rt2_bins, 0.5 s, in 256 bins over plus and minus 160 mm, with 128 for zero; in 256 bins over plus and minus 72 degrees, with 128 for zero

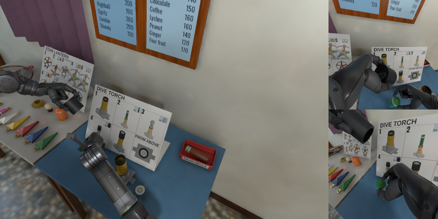R 441 237 123, -12 69 -71, 98 18 0, 19, tips 15 22 124, 15 69 126, 6 43 74, -10 40 66, -21 39 60. L 498 321 281, 10 -70 -71, -99 -14 0, 51, tips 15 -13 124, 24 -79 125, 6 -79 126, -10 -43 56, -22 -42 51. Base. Camera 149 -278 819, 67 32 -67, 49 -87 7

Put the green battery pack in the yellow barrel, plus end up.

0 129 123 160 128 128 128 251 129 138 126 130 118 125 128 128 123 128 128 123 129 129 125 128 128 128 128 128 128 160 128 128 128 127 129 128 128 128 128 128 128 128 128 128 128 128 128 128
